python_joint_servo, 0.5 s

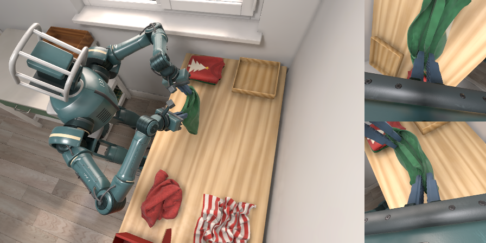R joints 92 42 -69 109 -94 66 7, 505 -48 253, 45 57 -69, 85 -51 13, 8. L joints 102 24 -73 95 -100 101 -20, 511 69 254, 41 -3 -91, -91 -3 -41, 7. Torso joints 276. Base. Camera 666 -439 1045, -18 41 -89, 98 13 -14
right.servo_j([1.614, 0.729, -1.212, 1.898, -1.643, 1.144, 0.127])
right.gripper.move(0.008)
left.servo_j([1.774, 0.427, -1.276, 1.657, -1.740, 1.756, -0.353])
left.gripper.move(0.007)
torso.move(0.276)
base.move(0.000, 0.000, 0.000)

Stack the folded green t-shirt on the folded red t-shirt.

right.servo_j([1.623, 0.725, -1.209, 1.898, -1.650, 1.148, 0.144])
right.gripper.move(0.006)
left.servo_j([1.801, 0.432, -1.296, 1.651, -1.721, 1.746, -0.355])
left.gripper.move(0.005)
